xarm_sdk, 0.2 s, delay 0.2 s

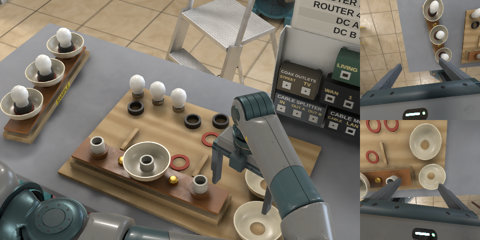R 440 -451 987, 0 1 -100, -24 -97 -1, 128. L 564 409 1206, 0 0 -100, 0 -100 0, 128. Base. Camera -264 -633 1917, 65 31 -70, 43 -90 -1
right.set_servo_cartesian([440.4, -451.2, 987.1, -179.4, 0.4, -13.8])
right.set_gripper_position(850)
left.set_servo_cartesian([563.7, 408.8, 1205.5, 180.0, 0.1, 0.0])
left.set_gripper_position(850)
base.move(0.0, 0.0, 0.0)

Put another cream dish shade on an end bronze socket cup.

right.set_servo_cartesian([437.3, -506.7, 945.4, -180.0, 0.0, -10.2])
left.set_servo_cartesian([563.7, 408.6, 1205.6, 180.0, 0.1, 0.0])
base.move(0.1, -0.1, 0.0)
